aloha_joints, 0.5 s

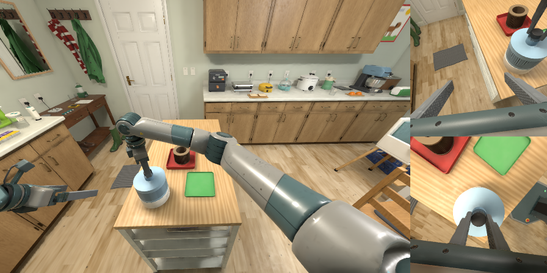R joints 77 -5 -72 70 -109 103 146, 627 136 195, 0 -1 -100, -97 -26 0, 35. L joints 47 80 -51 127 -114 56 26, 573 387 217, 57 -24 -79, -39 -92 0, 128. Torso joints 821. Base. Camera 142 -18 704, 79 -20 -58, -25 -97 0
[0.816, 1.396, -0.897, 2.210, -1.990, 0.969, 0.460, 1.00, 1.349, -0.095, -1.264, 1.217, -1.905, 1.796, 2.546, 0.27, 0.821, 0.000, 0.000, 0.000]

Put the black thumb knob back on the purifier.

[0.816, 1.396, -0.897, 2.208, -1.989, 0.968, 0.458, 1.00, 1.335, -0.102, -1.239, 1.209, -1.927, 1.813, 2.837, 0.20, 0.821, 0.000, 0.000, 0.000]
